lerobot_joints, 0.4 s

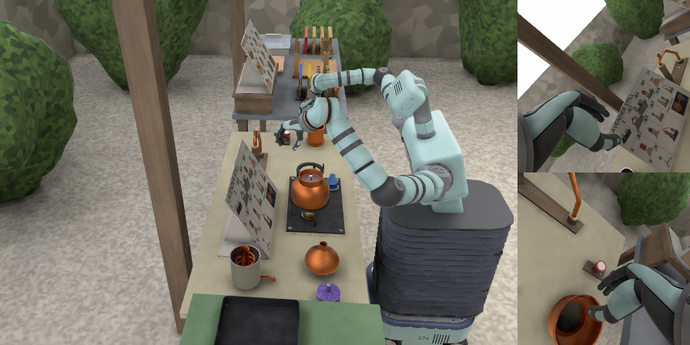R joints 70 104 -58 87 118 -73 41, 535 -531 843, -26 8 -96, 93 -24 -27, 29, tips 12 18 104, 18 60 105, 3 61 105. L joints 120 77 -52 83 126 -100 45, 610 245 1160, 16 -8 -98, -89 42 -18, 33, tips 13 -17 104, 18 -62 106, 3 -63 106. Torso joints 105. Base. Camera 572 1501 1922, 9 -82 -57, -100 -9 -2
{"right_j1.pos": 69.6, "right_j2.pos": 104.0, "right_j3.pos": -57.5, "right_j4.pos": 87.4, "right_j5.pos": 118.0, "right_j6.pos": -73.3, "right_j7.pos": 41.1, "right_grip.pos": 37, "right_thumb_x.pos": 12.4, "right_thumb_y.pos": 18.3, "right_thumb_z.pos": 104.4, "right_index_x.pos": 17.9, "right_index_y.pos": 60.0, "right_index_z.pos": 105.4, "right_middle_x.pos": 2.9, "right_middle_y.pos": 60.7, "right_middle_z.pos": 105.4, "left_j1.pos": 119.7, "left_j2.pos": 77.1, "left_j3.pos": -51.6, "left_j4.pos": 82.6, "left_j5.pos": 126.0, "left_j6.pos": -99.7, "left_j7.pos": 44.7, "left_grip.pos": 41, "left_thumb_x.pos": 12.5, "left_thumb_y.pos": -16.6, "left_thumb_z.pos": 104.4, "left_index_x.pos": 17.6, "left_index_y.pos": -62.0, "left_index_z.pos": 105.7, "left_middle_x.pos": 3.2, "left_middle_y.pos": -62.6, "left_middle_z.pos": 105.6, "t1.pos": 104.6, "forward.pos": 0.0, "left.pos": 0.0, "turn_left.pos": 0.0}

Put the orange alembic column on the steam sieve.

{"right_j1.pos": 68.0, "right_j2.pos": 103.0, "right_j3.pos": -58.0, "right_j4.pos": 83.8, "right_j5.pos": 118.1, "right_j6.pos": -71.7, "right_j7.pos": 37.6, "right_grip.pos": 37, "right_thumb_x.pos": 12.4, "right_thumb_y.pos": 18.4, "right_thumb_z.pos": 104.4, "right_index_x.pos": 17.9, "right_index_y.pos": 59.6, "right_index_z.pos": 105.3, "right_middle_x.pos": 2.9, "right_middle_y.pos": 60.9, "right_middle_z.pos": 105.3, "left_j1.pos": 119.7, "left_j2.pos": 77.1, "left_j3.pos": -51.7, "left_j4.pos": 82.6, "left_j5.pos": 126.0, "left_j6.pos": -99.7, "left_j7.pos": 44.7, "left_grip.pos": 41, "left_thumb_x.pos": 12.6, "left_thumb_y.pos": -16.2, "left_thumb_z.pos": 105.0, "left_index_x.pos": 17.6, "left_index_y.pos": -62.1, "left_index_z.pos": 105.7, "left_middle_x.pos": 3.2, "left_middle_y.pos": -62.7, "left_middle_z.pos": 105.5, "t1.pos": 104.6, "forward.pos": 0.0, "left.pos": 0.1, "turn_left.pos": 0.0}
